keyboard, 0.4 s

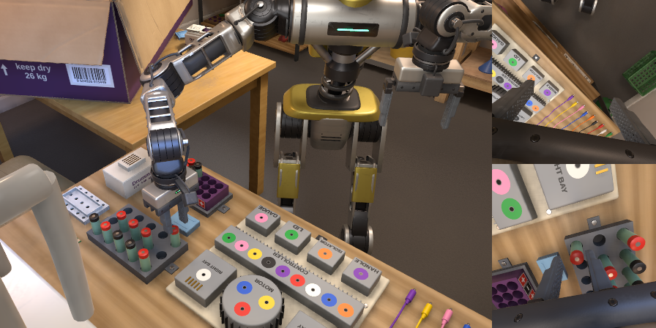R -148 704 692, 1 100 1, -66 1 -75, 34. L 334 475 750, 0 100 0, 100 0 -7, 110. Base. Camera 797, 0 62 79, 100 -1 0

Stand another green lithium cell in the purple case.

R> f20 s1 q2
